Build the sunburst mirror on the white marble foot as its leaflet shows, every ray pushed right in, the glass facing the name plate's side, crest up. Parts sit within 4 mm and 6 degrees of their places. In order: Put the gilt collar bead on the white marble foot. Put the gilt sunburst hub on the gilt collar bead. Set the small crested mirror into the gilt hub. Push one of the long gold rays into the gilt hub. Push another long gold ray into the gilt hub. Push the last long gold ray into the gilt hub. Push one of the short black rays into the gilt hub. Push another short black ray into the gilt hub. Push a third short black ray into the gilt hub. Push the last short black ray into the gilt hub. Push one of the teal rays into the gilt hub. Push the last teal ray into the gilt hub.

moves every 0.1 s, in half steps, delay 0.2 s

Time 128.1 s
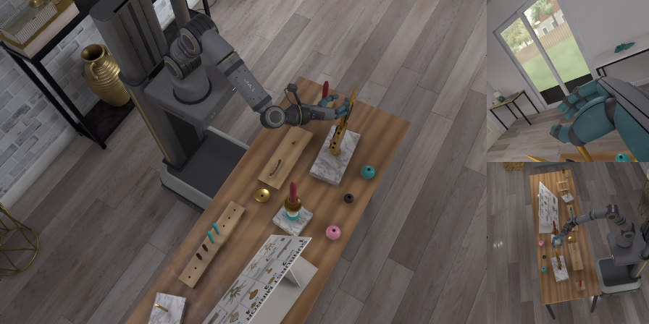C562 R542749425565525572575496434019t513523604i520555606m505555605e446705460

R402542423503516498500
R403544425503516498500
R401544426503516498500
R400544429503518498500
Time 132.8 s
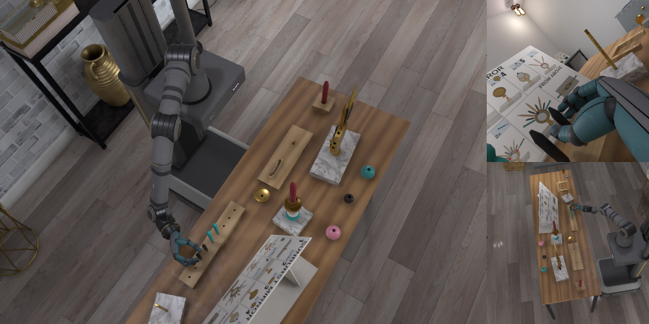C562 R429819335595500469469500405019t513523604i520555606m505555605e411763423

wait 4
Rt499501501i499499500m499498500
hold
Rt499502500m499498500
Rt500504500i499499500m499498500
Ri499498500m499497500
Rt501504500m499497499
Rt501504499m500497499
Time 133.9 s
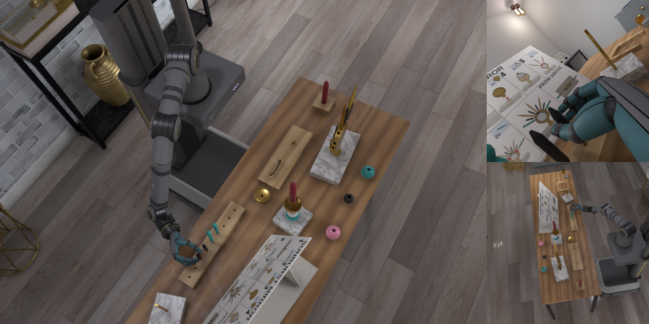C562 R429819335595500469469500405014t512526605i518553606m504552605e411763423

Rt501504499i500498500m500497499
Rt500505499i500498500
Rt500505499i500498500
Rt499505499i500497499
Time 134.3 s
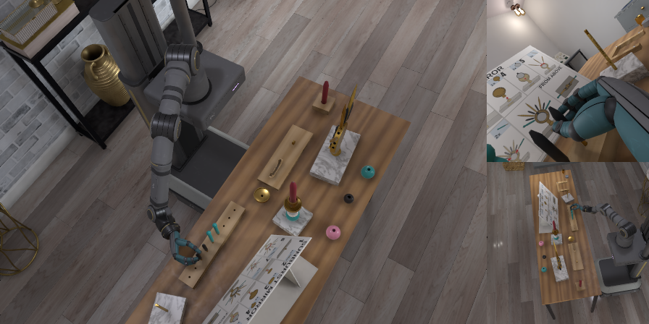C562 R429819335595500469469500405010t513529605i518551606m503550605e411763423

Rt499505499i500496499
Ri500497499
Rt500506499
R501496502
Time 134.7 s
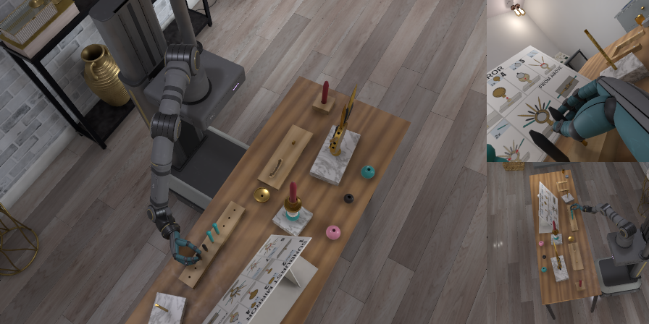C562 R429819335595500469469500405009t512529605i518551606m503550605e411763423

R501490502
R501480502
R501472502497500499500
R501464502
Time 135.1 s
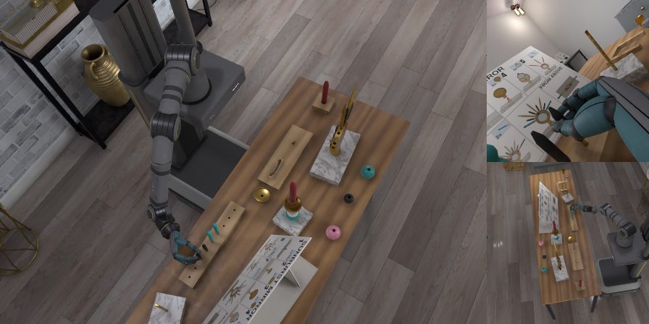C562 R429817335595500469469500405009t512530605i518551606m503551605e411761422

R500458500
R502468499
hold
hold
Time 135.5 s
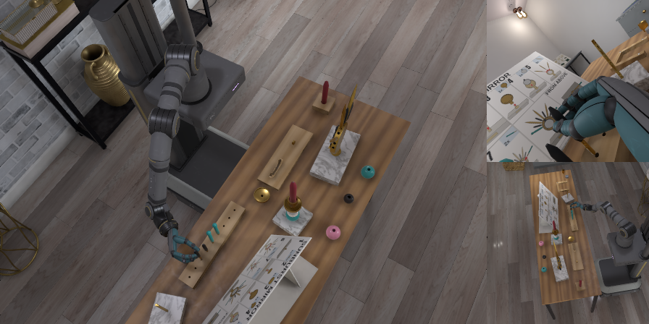C562 R429811335595500469469499405009t512530605i518551606m503551605e411756422

hold
R520468495505504501500
R543438491511510503500
R579424496516516504500
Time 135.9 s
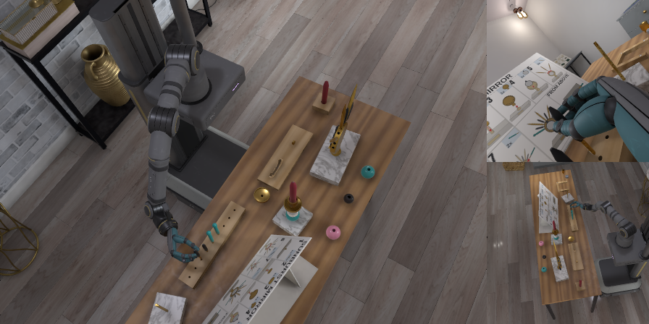C562 R430809335595500468468500405009t512530605i518551606m503551605e412754422

R602434508518516503500
R617446526515516503500
R619456544513514502500
R614464563512512500500e561422545
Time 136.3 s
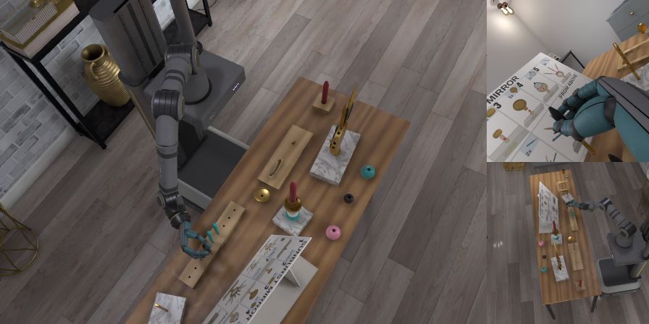C562 R446797335591505459459508409009t512530605i518551606m503551605e422734427

R608466574511510498500
R601468582508508498500
R595470588508508498500
R590470594506506499500
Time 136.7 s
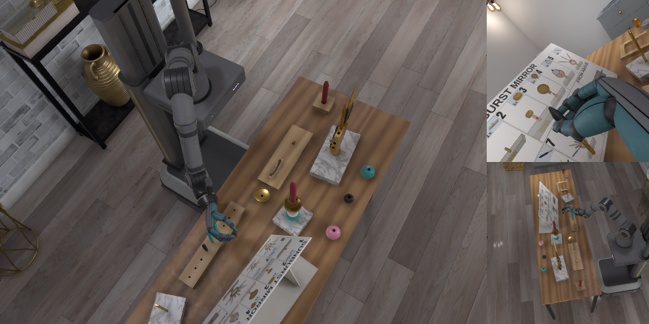C562 R466791348588508453452515413009t512530605i518551606m503551605e432720435

R587470597505506497500
R585468598505506497500
R584470599505506497500
R581468599505506497500
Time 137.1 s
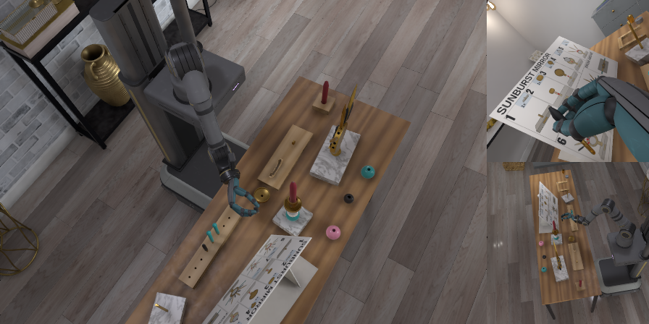C562 R483785365586509449449519416009t512530605i518551606m503551605e439711446

R579468600
R579466600502504496500
R580466601502504496500
R579466600504504495500
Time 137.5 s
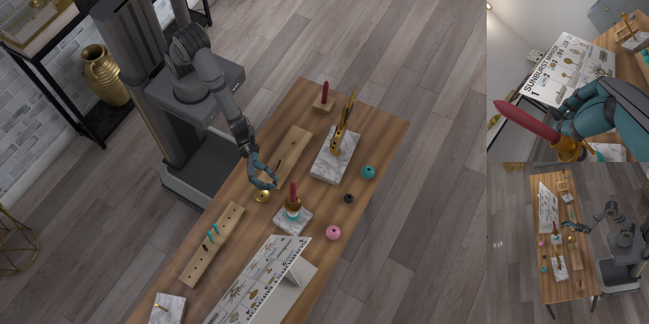C562 R497779384584509447446522419009t512530605i518551606m503551605e443705457

R581466599503504498500
R583464595503504498500
R589464592502504496500
R593464584502504496500
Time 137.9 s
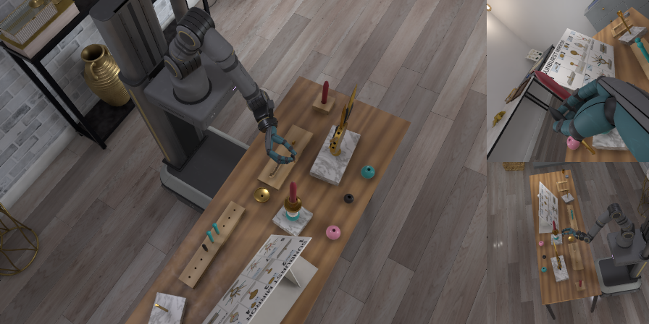C562 R512773403583508445445525421009t512530605i518551606m503550605e446702466

R598468577502504496500
R606476563502504496500
R606488547502502496500
R591506525502502496500
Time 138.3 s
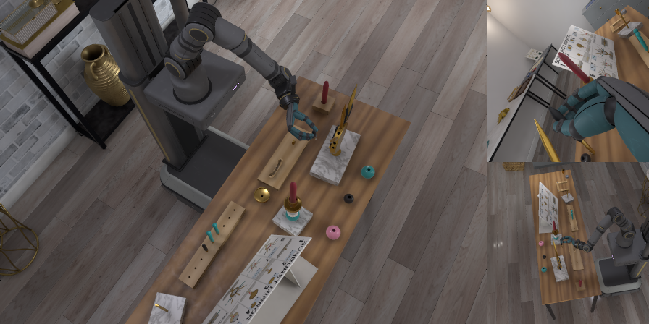C562 R530767417581507442443527423009t512530605i518551606m503551605e452704470

R566520510
R536520502
hold
hold
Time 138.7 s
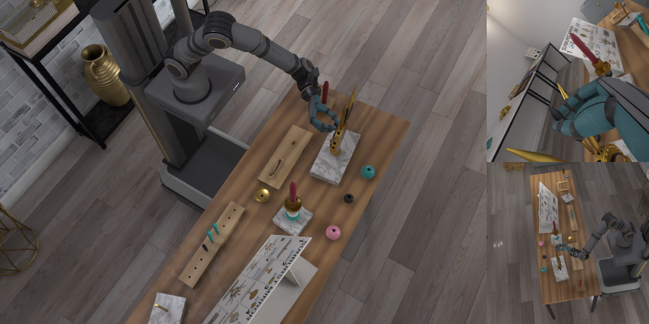C562 R544769421581507441442529424009t512530605i518551606m503551605e462711468

hold
hold
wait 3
R498500497
hold
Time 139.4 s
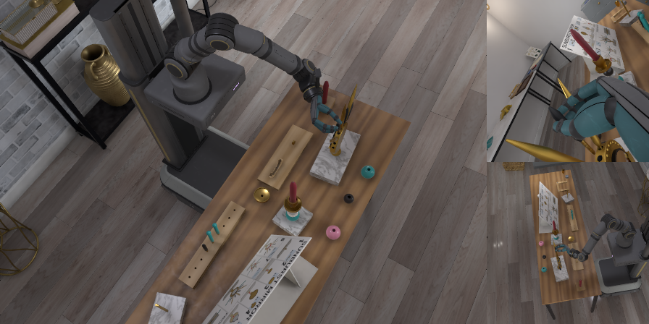C562 R544770421581507442443529423009t512530605i518551606m503551605e462712468

hold
hold
R501506502502500499500
R502512503
R502514503
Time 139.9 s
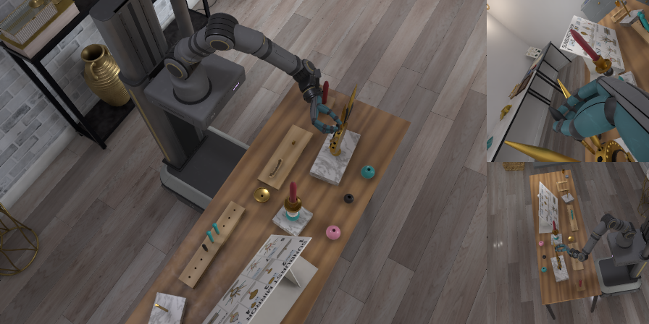C562 R544770421581507442443529423009t512530605i518551606m503551605e462712468

R501512502
R501510502
R502512503
R502516503
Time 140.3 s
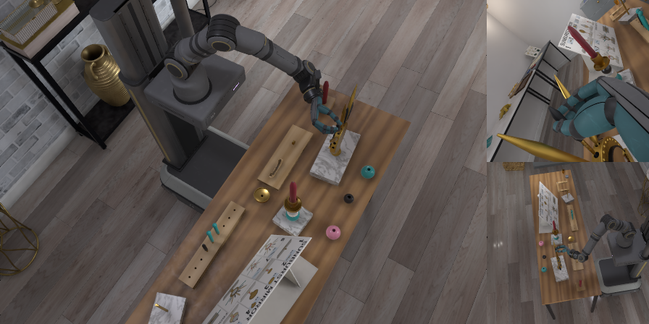C562 R545772421581507442443530424009t512530605i518551606m503551605e463713468

R503520505
R503522505
R504524507
R503522505
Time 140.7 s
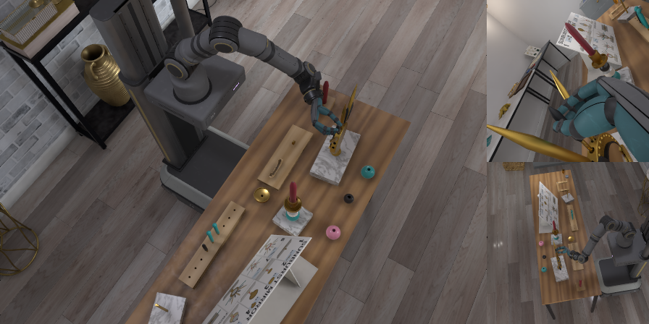C562 R545775422581507442443530424009t512530605i518551606m503551605e465715468

R500518504
hold
R500502500
hold
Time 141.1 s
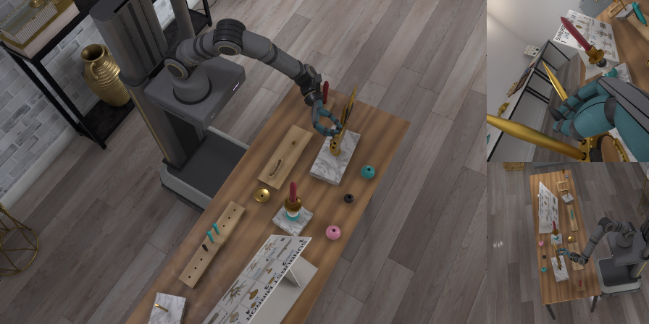C562 R546779424581507442443530424009t512530605i518551606m503551605e467717467

hold
hold
R497500499t500503499i500499499m500499499
Rt499500500i500499500m500499500
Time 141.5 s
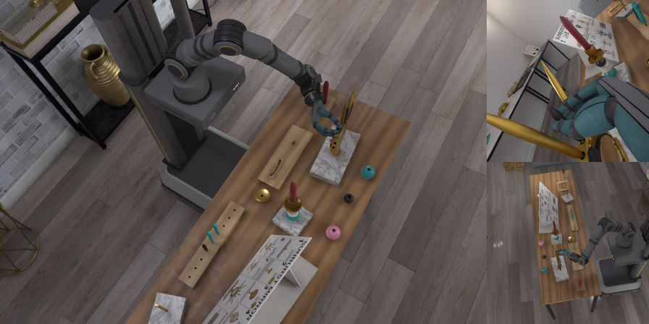C562 R546779424581507442443530424009t512530605i518551606m503550605e467717467

R497500499t500499500i500501500m500501500
Rt500498500i500502500m500502500
Rt500498500i500503500m500503500
R497500499t500497500i500503500m500503500
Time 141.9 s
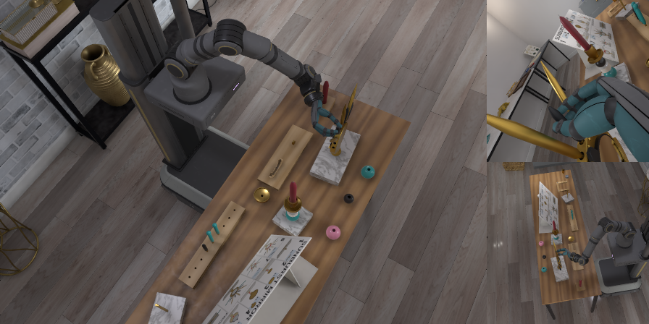C562 R546779424581507442443530424011t512528605i518552606m503552605e467717467

R492498502t500495500i500503500m501504500
R485498506t500496499i501501500m501501500
R474496515m502501500
R463496520501500502500i501500500
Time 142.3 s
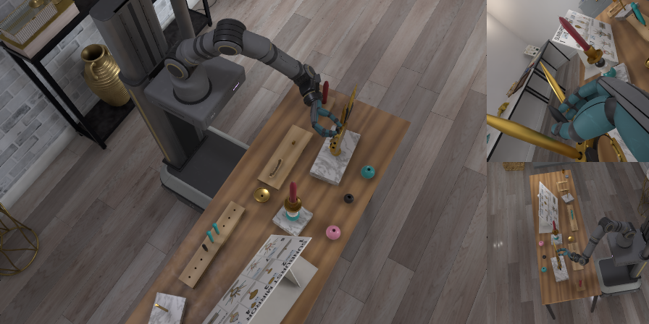C562 R544779424581507442443530424019t512524605i519555606m504555605e467716468

R441498509502500503500t501500500m501500500
R421498488505500504500
R406502455505498504500
R403506429506498506500
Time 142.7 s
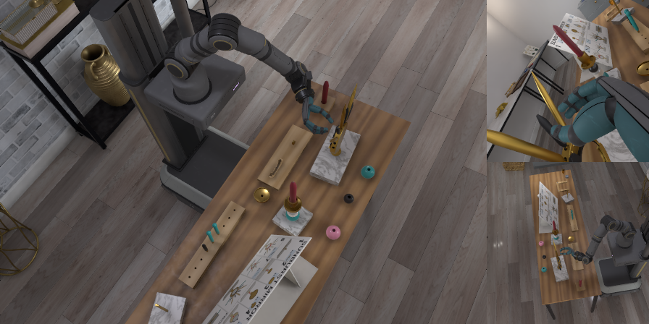C562 R535779426581509442443530424020t513523605i520555606m505555605e461711469

R403512413506498506500
R404514410504498507500
R404516410504498507500
R401518414504498507500
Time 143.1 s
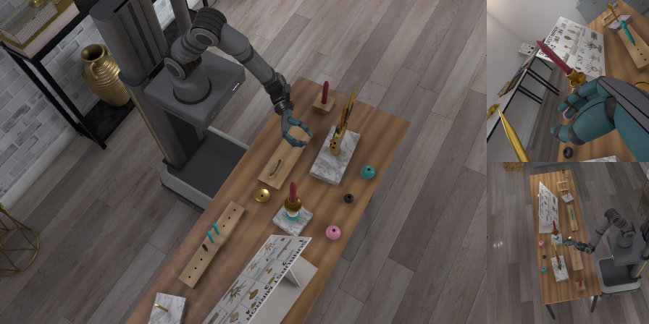C562 R517781412582513444443530423020t513523605i520555606m505555605e451705467

R399522418502498508500
R394524423
R392526426501498506500
R391526429499498505500
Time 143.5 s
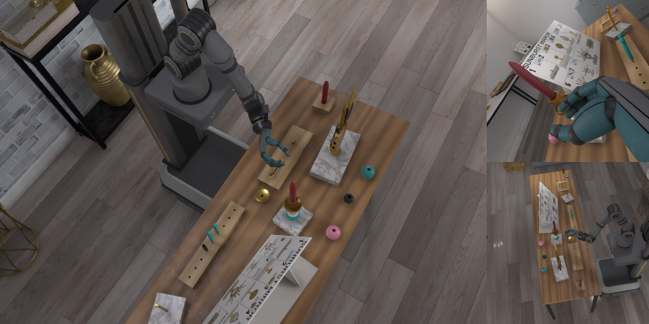C562 R498785397582517446443528423019t513523605i520555606m505555605e444703463

R392528434
R391530436496498505500
R389530437495498503500
R387532438492500502500
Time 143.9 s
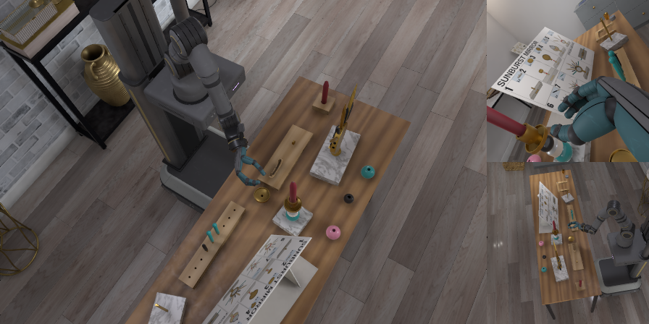C562 R478790385582519446443526422019t513523605i520555606m505555605e439704455

R387534438492500502500
R390536439489500502500
R391536436487500501500
R391538436487500501500
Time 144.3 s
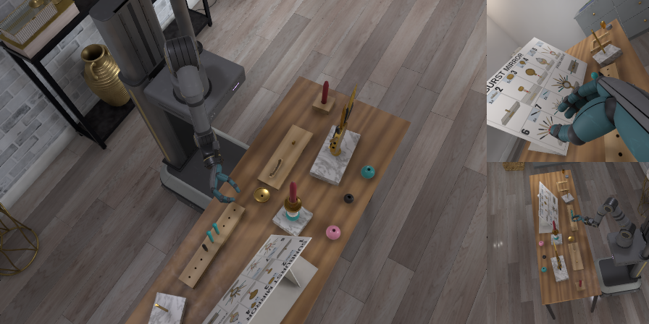C562 R459795374582518446443522421019t513523605i520555606m505555605e435709447

R394540434484500500500
R397544435483500498500
R407550432480502498500
R418552432477502497500
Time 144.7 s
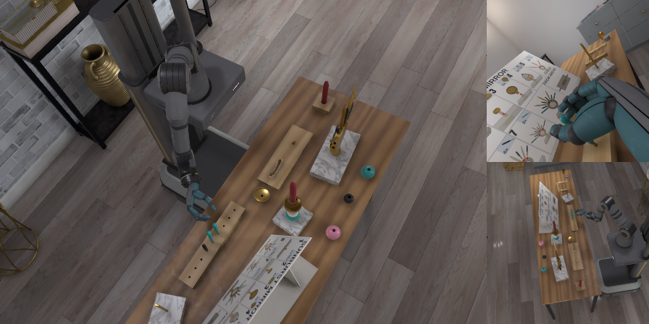C562 R437803361583512445444513418019t513523605i520555606m505555605e426724432

R446552439477502497500
R473546453478502499500
R494530474486504499500
hold
